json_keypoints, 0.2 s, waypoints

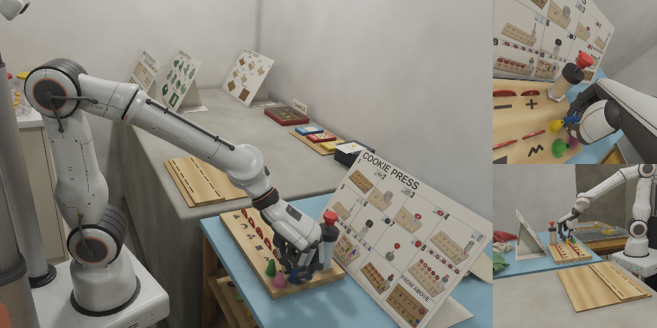R 411 -319 876, -2 -5 -100, 51 -86 3, 11, tips 22 50 176, 34 83 178, 9 82 178, -14 61 79, -31 60 72. Base. Camera -196 -792 1520, 60 67 -44, 76 -65 6
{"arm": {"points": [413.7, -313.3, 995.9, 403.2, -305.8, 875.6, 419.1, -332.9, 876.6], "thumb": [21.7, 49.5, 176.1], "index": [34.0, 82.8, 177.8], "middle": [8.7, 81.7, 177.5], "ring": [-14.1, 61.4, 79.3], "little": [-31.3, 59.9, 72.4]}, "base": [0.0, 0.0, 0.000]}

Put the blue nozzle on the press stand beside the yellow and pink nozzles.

{"arm": {"points": [413.4, -313.8, 990.4, 406.0, -311.3, 870.3, 416.1, -328.6, 871.0], "thumb": [24.9, 65.3, 171.0], "index": [31.7, 72.8, 174.1], "middle": [8.7, 73.3, 173.8], "ring": [-14.2, 61.8, 79.0], "little": [-30.2, 58.9, 73.0]}, "base": [-0.1, 0.1, 0.000]}
